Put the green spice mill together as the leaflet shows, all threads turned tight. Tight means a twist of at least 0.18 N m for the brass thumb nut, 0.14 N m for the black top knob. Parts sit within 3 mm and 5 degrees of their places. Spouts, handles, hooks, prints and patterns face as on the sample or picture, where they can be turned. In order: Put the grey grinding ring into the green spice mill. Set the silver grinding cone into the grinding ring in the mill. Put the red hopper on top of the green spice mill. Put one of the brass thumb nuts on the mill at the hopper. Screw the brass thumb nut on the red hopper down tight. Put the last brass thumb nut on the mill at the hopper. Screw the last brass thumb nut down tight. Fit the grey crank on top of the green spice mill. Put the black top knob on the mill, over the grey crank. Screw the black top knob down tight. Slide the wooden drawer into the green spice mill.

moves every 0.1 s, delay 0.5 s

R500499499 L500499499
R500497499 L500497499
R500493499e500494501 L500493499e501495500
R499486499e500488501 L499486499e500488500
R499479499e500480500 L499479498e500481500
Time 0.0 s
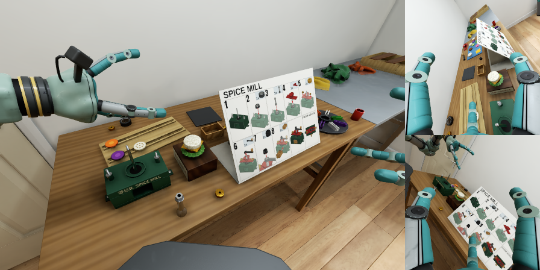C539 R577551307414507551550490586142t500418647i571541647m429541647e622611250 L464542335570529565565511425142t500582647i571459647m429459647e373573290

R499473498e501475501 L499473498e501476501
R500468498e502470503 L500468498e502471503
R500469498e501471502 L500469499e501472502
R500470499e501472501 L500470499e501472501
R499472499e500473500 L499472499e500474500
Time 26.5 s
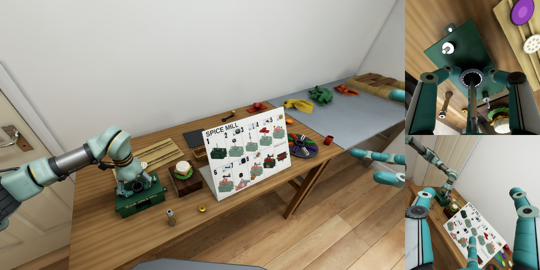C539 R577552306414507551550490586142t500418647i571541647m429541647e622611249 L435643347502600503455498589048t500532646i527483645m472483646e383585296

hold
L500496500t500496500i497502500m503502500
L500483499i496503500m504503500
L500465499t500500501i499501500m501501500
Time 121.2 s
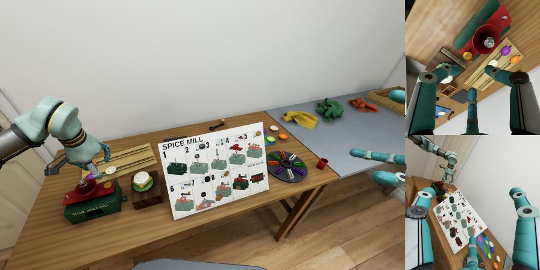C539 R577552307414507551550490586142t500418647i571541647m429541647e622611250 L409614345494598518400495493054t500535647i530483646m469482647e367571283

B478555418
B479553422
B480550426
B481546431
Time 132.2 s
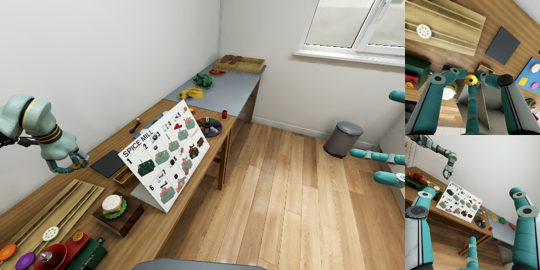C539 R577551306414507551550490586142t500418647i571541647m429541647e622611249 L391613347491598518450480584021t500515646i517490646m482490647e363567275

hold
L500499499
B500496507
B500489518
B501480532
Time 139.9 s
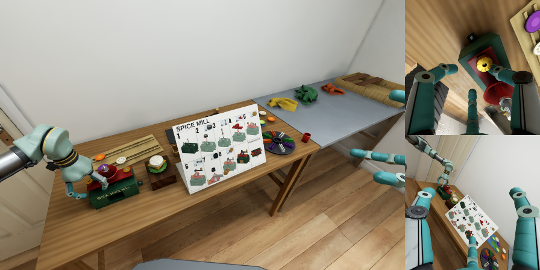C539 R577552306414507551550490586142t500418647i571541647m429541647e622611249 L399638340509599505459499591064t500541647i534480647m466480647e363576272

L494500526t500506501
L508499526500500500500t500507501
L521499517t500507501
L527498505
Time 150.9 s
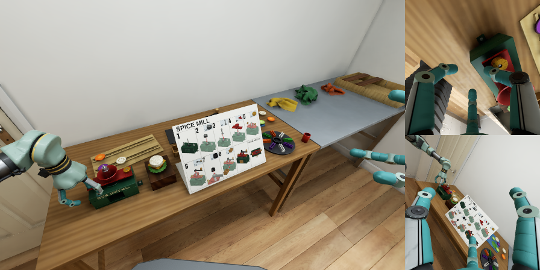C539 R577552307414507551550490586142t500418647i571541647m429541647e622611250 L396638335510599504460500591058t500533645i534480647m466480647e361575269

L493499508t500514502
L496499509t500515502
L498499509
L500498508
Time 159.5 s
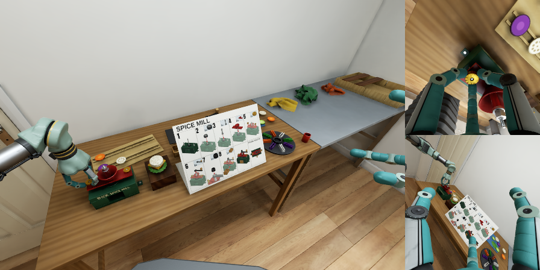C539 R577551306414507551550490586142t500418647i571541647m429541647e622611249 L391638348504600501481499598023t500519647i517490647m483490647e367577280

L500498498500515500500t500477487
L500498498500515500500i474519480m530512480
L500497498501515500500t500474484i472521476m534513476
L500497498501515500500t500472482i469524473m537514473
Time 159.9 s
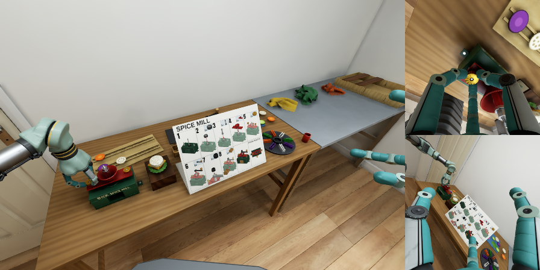C539 R577551306414507551550490586142t500418647i571541647m429541647e622611249 L391638348503600502492499600019t500516646i515490646m484492646e367576279

L500497498501515500500t500471481i469525471m538513471
L500497498501515501500i470526472
L500497498501515501500m539510472
L500497498501515500500i471528472
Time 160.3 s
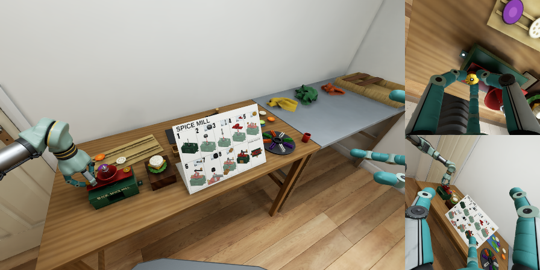C539 R577551306414507551550490586142t500418647i571541647m429541647e622611249 L391638348504600501510499599019t500516646i514488645m483495646e367575280

L500497498500515500500
L499497498500515500500i472530472m540508472
L500497498500514500500
L499497498501510500500i472531471m540506472
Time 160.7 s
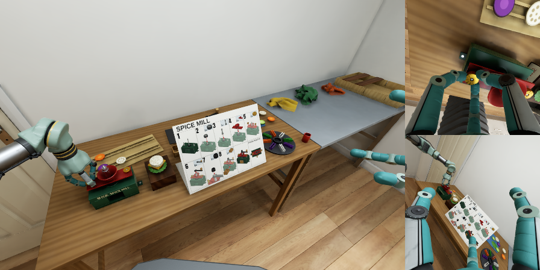C539 R577551306414507551550490586142t500418647i571541647m429541647e622611249 L391638348503600502527498596018t500516646i512487645m483497645e367575279

hold
Lt499472482i473532471m541505472
hold
L499497499500501500500
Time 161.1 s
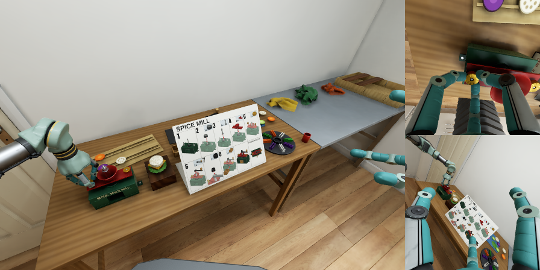C539 R577551306414507551550490586142t500418647i571541647m429541647e622611249 L391638348503600501543497590018t500515646i512487645m483497645e367574280

Lt499471482i473532471m541504472
hold
Lt499478487i475525477m534506479
Lt500492496i491509495m511503495
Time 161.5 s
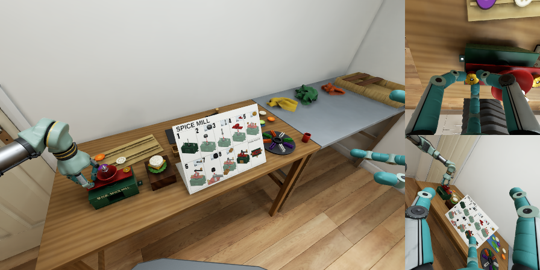C539 R577551306414507551550490586142t500418647i571541647m429541647e622611249 L391638348504600502549497587018t500516646i513487645m483496645e367574279

L498498499500498501500t500501500i500499500m499501500
L499498499500493500500t500502500i501499500m498499500
L499498499500485500500t500502500i502498500m498498500
L499498499500473500500t500503500i503498500m498498500
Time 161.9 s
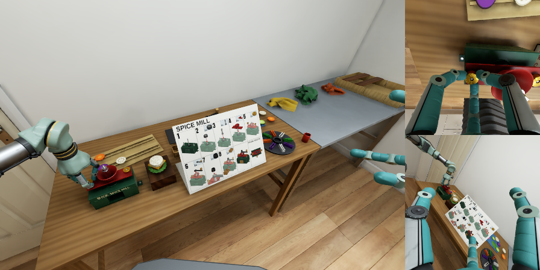C539 R577552306414507551550490586142t500418647i571541647m429541647e622611249 L391638348504600501549497587018t500516646i514488646m484495645e367574280

L500499499499462500500t500506500i505499500m497495500
L500499499498454499500t500506500i504501500m497494500
L501499499498454499500t500503500m499495500
L500499499499467499500i502501500
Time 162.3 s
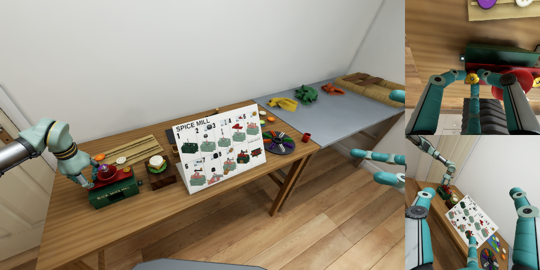C539 R577551306414507551550490586142t500418647i571541647m429541647e622611249 L391638348503600501546497589024t500519646i516487646m481495646e367574280

L501499499500483500500
hold
L500498499
L500498499500500500500
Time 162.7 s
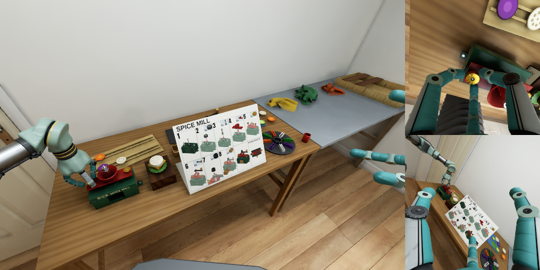C539 R577551306414507551550490586142t500418647i571541647m429541647e622611249 L391638348503600501503498600033t500525646i520487646m478490646e367576280

Lt500496500i498502500m503501500
Lt500495500i497502500m504502500
L500499498
Lt500495500i497502500m504502500
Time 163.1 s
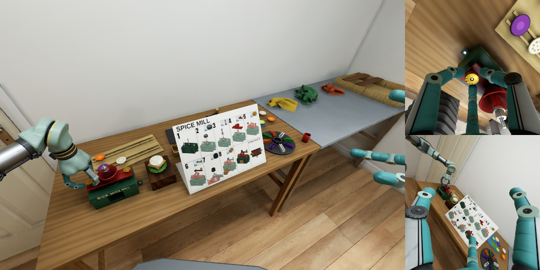C539 R577551306414507551550490586142t500418647i571541647m429541647e622611249 L391638348503600502481499598034t500525646i521487646m478488646e367576280

Lt500495500i497502500m504502500
Li497502500m501501500
Lt500495498i495503498m506504497
L500499499500504500500t500483491i480512488m521512487
L500499499500508500500t500474484i469518477m532518476
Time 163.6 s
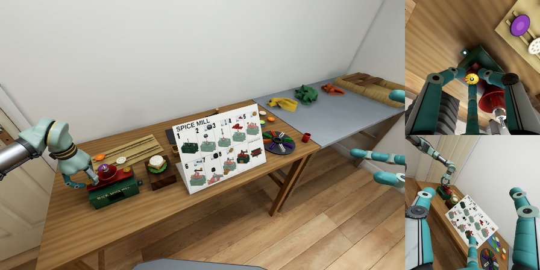C539 R577551306414507551550490586142t500418647i571541647m429541647e622611249 L391638348503600502481499598026t500520646i519489646m481490646e367576280

L500498499500511500500t500474484
L500498499500511500500t500480488i476515484m526515483
L500498498501512500500t500479487i476517482m528516481
L501497498501512500500t500476485i473519479m532517477
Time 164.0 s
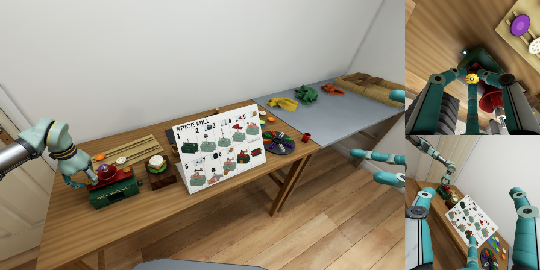C539 R577551306414507551550490586142t500418647i571541647m429541647e622611249 L391638348503600502481499598021t500517647i517490646m483491646e367576279

L501497498501512501500t500473483i470521475m535518473
L501497499500512501500t500472481i470521474m537517471
L501497498500512500500
L502498498500512500500t500472482i471518476
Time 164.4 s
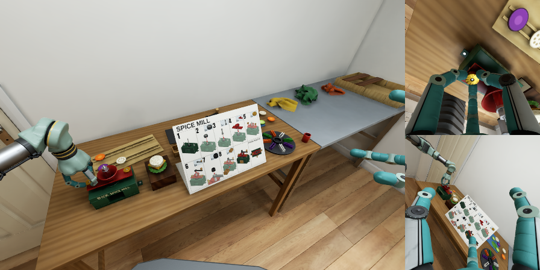C539 R577551306414507551550490586142t500418647i571541647m429541647e622611249 L391638348504600501494499600020t500516646i514489645m483492646e367576280

L502497498501513500500
L502497498501513500500
L502497498501513500500i472518477m539514471
L502497497500512500500
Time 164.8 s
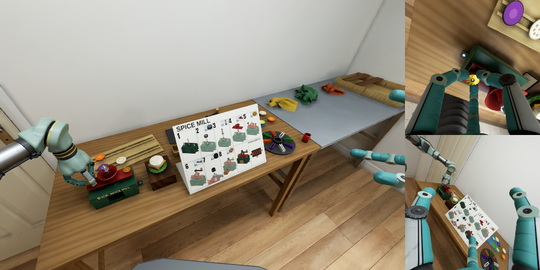C539 R577551306414507551550490586142t500418647i571541647m429541647e622611249 L391638348503600501507499600018t500516645i514492644m482493646e367575279

L502497497500513500500t499473482m541512471
L503497497500513500500t499473482i474520478
L503497497501513500500
L503497497501513500500t499473482i476521478m543510470
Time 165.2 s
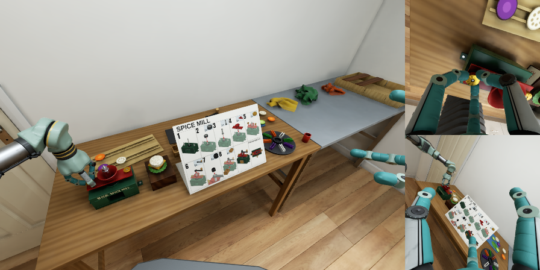C539 R577551306414507551550490586142t500418647i571541647m429541647e622611249 L390638348503600502523498597018t500516645i512491644m480495646e367574279

L503497497500513500500
L503497496500512500500t499473483i476522479m544509470
L503497496500509500500t499473483i477522479
Lt499473483m544508470
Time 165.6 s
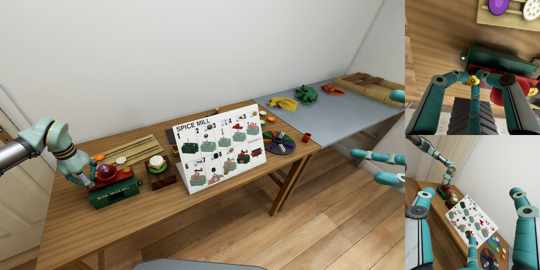C539 R577551306414507551550490586142t500418647i571541647m429541647e622611249 L390638348503600501536498593018t500515645i511490644m479496646e367574279

Lt498473482i477523478
Lt498473482m545507469
Lt498473482
L501498498500500500500t498473483i477523479m545507469
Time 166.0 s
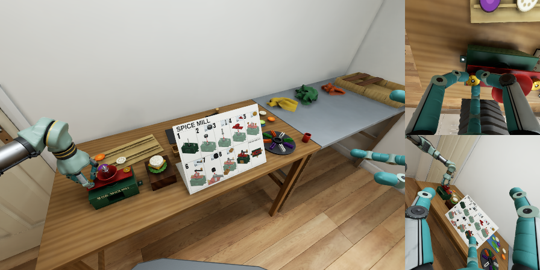C539 R577551306414507551550490586142t500418647i571541647m429541647e622611249 L390638348504600501547497588018t500516645i511490644m479496646e367573279

Lt498473483m545507469
Lt498473483
Lt498473483
L500499499500500500500t498473482i474520478
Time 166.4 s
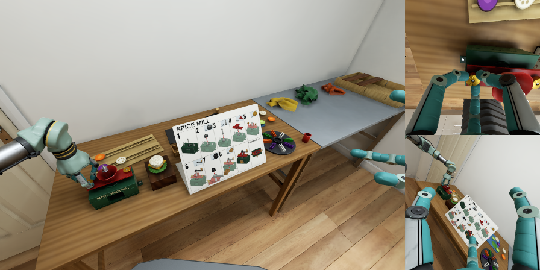C539 R577551306414507551550490586142t500418647i571541647m429541647e622611249 L390638348504600502548497588018t500516645i512491644m480495646e367573279

Lt498473483
Lt497474483
Lt497474483i473519478m544509468
L500499499500500500500t497474483i473518478
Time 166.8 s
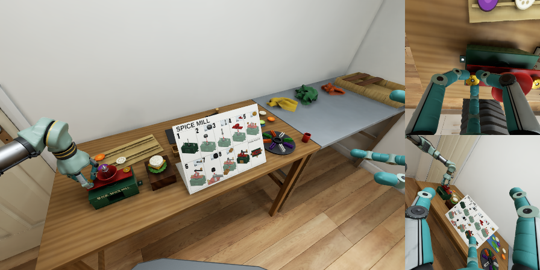C539 R577551306414507551550490586142t500418647i571541647m429541647e622611249 L390638348504600501547497588018t500515645i514494644m481494646e367573280

Lt497474483
Lt497475484
Lt497475484
Lt497475484i472517478
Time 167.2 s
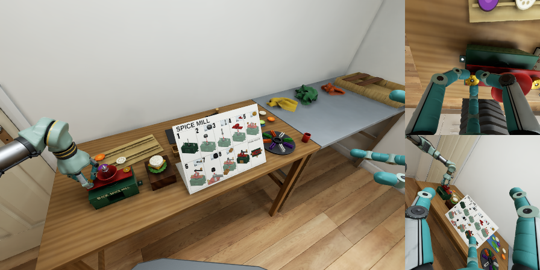C539 R577551306414507551550490586142t500418647i571541647m429541647e622611249 L390638349504600501547497588018t500515645i514494644m481492646e367574280

L500498498t498485492i483510490m527508485
L500498497501502501500t500499499i498501499m503502499
L500497496501500501500t500501500i501499500m499501500
L500498496500494500500t500502500i502499500m498499500
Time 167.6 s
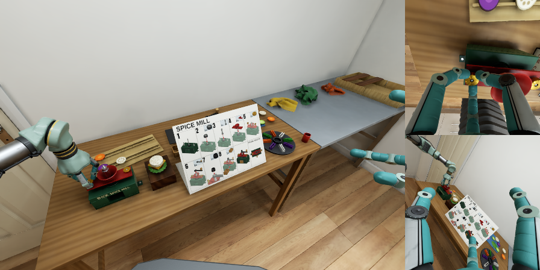C539 R577552306414507551550490586142t500418647i571541647m429541647e622611249 L390638349504600501546497589018t500515645i515495644m482490646e367574281

L501498497499483500500t500502500i502498500m498498500
L501498497499470499500t500502499i502498500m498498500
L501498498499459499500m499499500
L501499498499453499500
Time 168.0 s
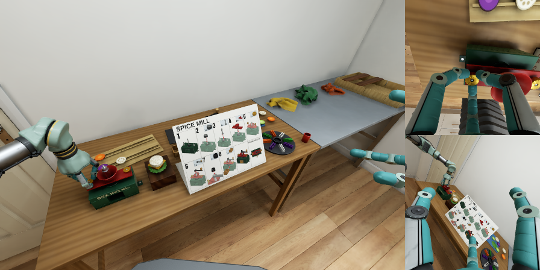C539 R577551306414507551550490586142t500418647i571541647m429541647e622611249 L390638348503600501546497589021t500517646i516494645m481491646e367573280

L500499499499458500500
L500499499499473500500
hold
Lt500499500
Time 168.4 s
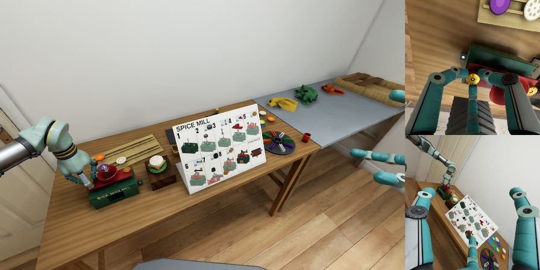C539 R577551306414507551550490586142t500418647i571541647m429541647e622611249 L390638348503600501518498598027t500520645i518493645m479489646e367574280

hold
hold
L501499499t500503501i498498502m504502500
L501499500t500504501
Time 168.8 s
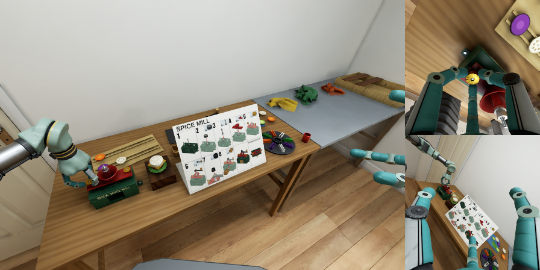C539 R577552306414507551550490586142t500418647i571541647m429541647e622611249 L390638348503600501480499598027t500521645i519492645m479489646e367576280

Lt500503501m504502500
Li496501500m504502500
Lt500501501i499500500m505502500
L500498499501501500500t500497499i495503498m505502498
L500498499501504500500t500487495i483510491m516509491
L500499499501508500500t500477488i471517479m528516479
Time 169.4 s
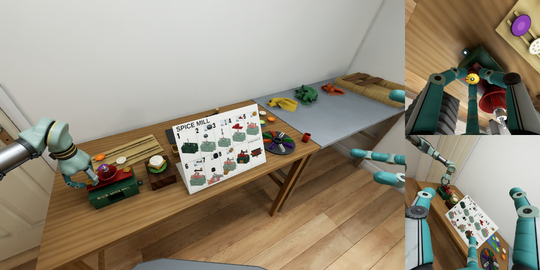C539 R577551306414507551550490586142t500418647i571541647m429541647e622611249 L391638348503600501480499598027t500524646i517490647m482490647e367576280

L500499499500511500500t500474484i464520470m535520470
L500498500500512500500m535518471
L500497500501512500500t500476486
L500497499501512500500t500477486m536515472
L500497499501512501500i467522471
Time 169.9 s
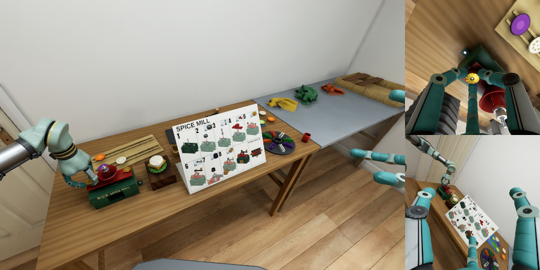C539 R577551306414507551550490586142t500418647i571541647m429541647e622611249 L391638348503600502484499599020t500519645i516492646m484492646e367576280

L500497499501512501500
L500497499501512500500t500480489i471522475m535511475
L500497499501512500500t500478487i469524471m538512472
L500497499501512500500i469525471m538511472
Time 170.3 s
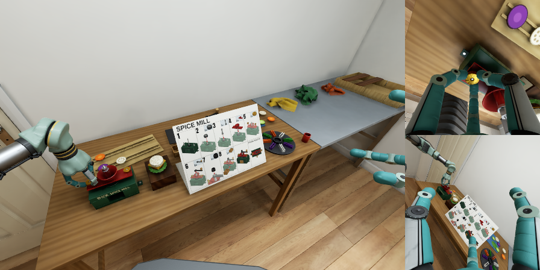C539 R577551306414507551550490586142t500418647i571541647m429541647e622611249 L391638348503600501499499600019t500517644i514490646m483495645e367575280

L500497499501512500500m539510471
L500497499501512500500i470527471m539509471
L500497499500512500500m540508471
L500497499500512500500
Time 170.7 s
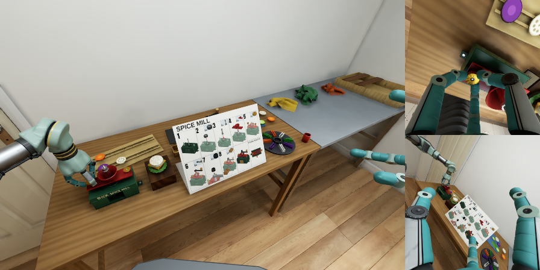C539 R577551306414507551550490586142t500418647i571541647m429541647e622611249 L391638348503600501513498599019t500517643i513488645m483496645e367575280

L500497499500513500500i472529471m541505472
L500497499501513500500t499478487i473531470
L500497499501513500500t499478487i473532470m542503472
L500497499501513500500
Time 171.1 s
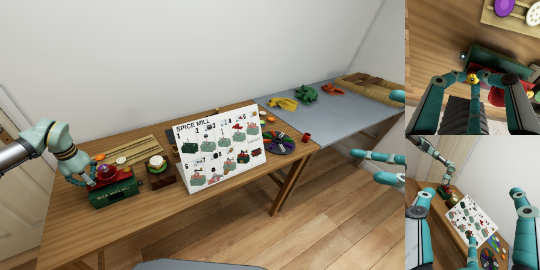C539 R577551306414507551550490586142t500418647i571541647m429541647e622611249 L391638348503600502526498596019t500517643i511487645m482498645e367574280

L500497499501512500500t499478487i475534471m542501472
L500497499501509500500t499478487i476535470m542499472
hold
Lt499478487i477538470m543497472
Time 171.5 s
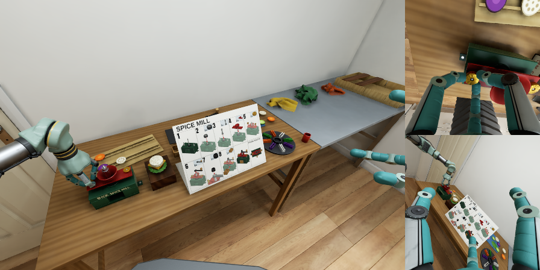C539 R577551306414507551550490586142t500418647i571541647m429541647e622611249 L391638348503600501540497592019t500517643i511486645m482499645e367574280

L499497499t499478487m542496473
Lt499478487i477539469m542495473
L500499499500500500500t498478487i477540469m542493474
Lt498478487i477541468
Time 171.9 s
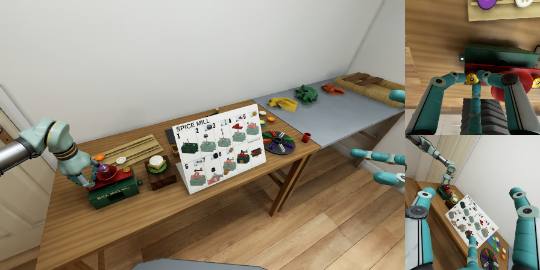C539 R577551306414507551550490586142t500418647i571541647m429541647e622611249 L391638348503600502549497587019t500517643i510484645m483500644e367573280

Lt498478487m540492475
Lt498478487i476541468
Lt498478487m538491476
Lt499485492i477531477m528496484
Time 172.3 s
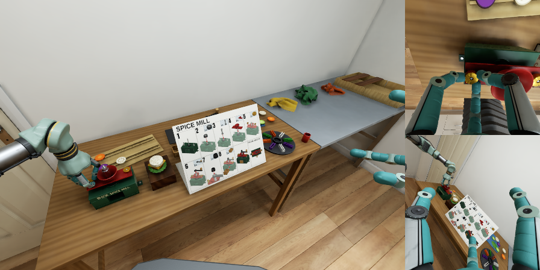C539 R577552306414507551550490586142t500418647i571541647m429541647e622611249 L391638348503600501549497587018t500517643i512485645m485500644e367573280

L497498501t500496499i495507498m506500498
L496497501500498500500t500501500i501500500m499500500
L496497501500492500500t500502500i502499500m499499500
L497498500500483500500t500503499i503500500m499498499
L498499499499471500500
L499499498499460499500t500501500
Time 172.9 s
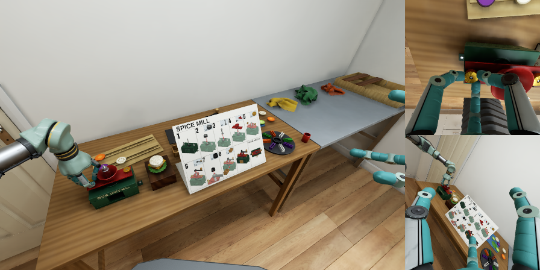C539 R577552307414507551550490586142t500418647i571541647m429541647e622611250 L391638348503600501549497587019t500517644i513485646m486501644e367573280

L500499499499453499500t500498500m504500498
L500499499499455499500t500497500
L500499499499470500500m505501498
hold
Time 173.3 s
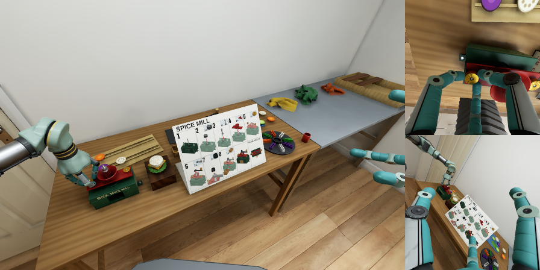C539 R577552306414507551550490586142t500418647i571541647m429541647e622611249 L391638348503600502534497594026t500520644i516484646m480499645e367574280

Lm505503498
hold
Lm504505498
L499494499500500500500t500504500i506498500m498500498
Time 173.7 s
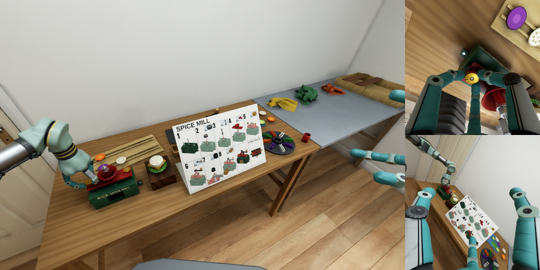C539 R577551306414507551550490586142t500418647i571541647m429541647e622611249 L391638348503600502487498599025t500519644i516484646m481497645e367575280

L499478499500499500500t500510502i509499501m493493500
L501459500500495500500t500512502i509500500m491490500
L507442502499484501500t500508502i506501500m492489502
L518439506498472501500i503501500m496493502
L537452516498463502500
L553473524498460502500
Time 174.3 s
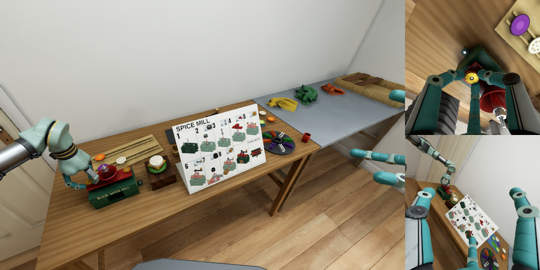C539 R577552306414507551550490586142t500418647i571541647m429541647e622611249 L391637348503600502481499598028t500521644i519483646m481496644e367575280

L564493530498459503500e540503550
L563509530499459503500e543505548
L552527524499461503500e538510537
L536540516500466502500e530519524
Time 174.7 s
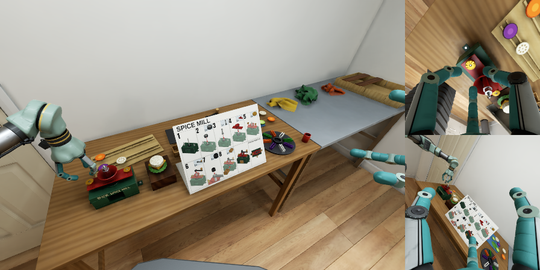C539 R577551306414507551550490586142t500418647i571541647m429541647e622611250 L394619350502600501460500592045t500531646i526484646m473485646e369568285

L519544507500476501500
L507536502501485501500
L501521499
L499509499
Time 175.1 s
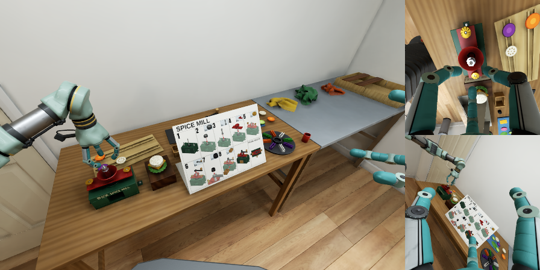C539 R577552307414507551550490586142t500418647i571541647m429541647e622611249 L412616358499600499426499567046t500531646i526484647m473484646e379569298

hold
hold
hold
L499503498500500499500
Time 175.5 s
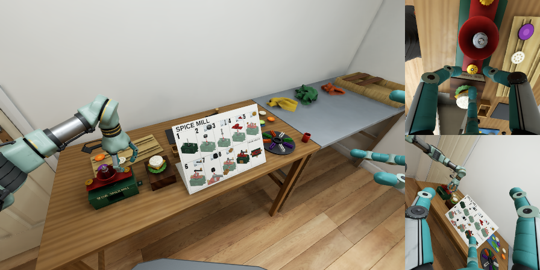C539 R577552306414507551550490586142t500418647i571541647m429541647e622612249 L421631363497600498408498538046t500531646i526484647m473484646e387577303

L498508497
L498511497
L499511498
L500508499
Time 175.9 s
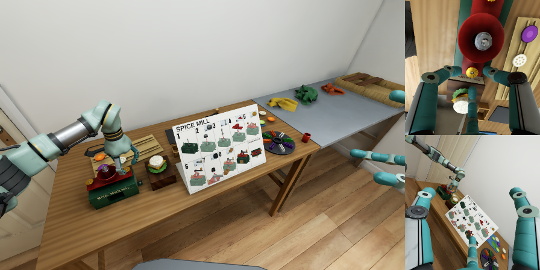C539 R577552306414507551550490586142t500418647i571541647m429541647e622612249 L421632363496600499407497537046t500531646i526484647m473484646e387577303

L500505499
L500502499
L500500499
hold
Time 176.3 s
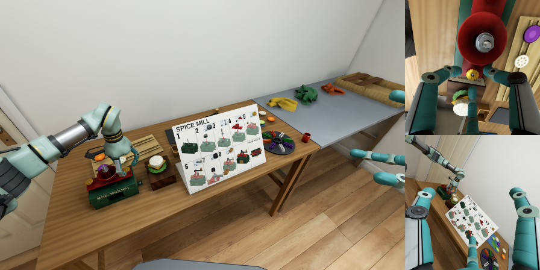C539 R577552306414507551550490586142t500418647i571541647m429541647e622612249 L421635362497600498407498537046t500531646i526484647m473484646e387579302

hold
L500499499500499500500t500496500i496503500m503502500
L500500499500497500500
L500500499500495500500t500496500i496503500m504502500
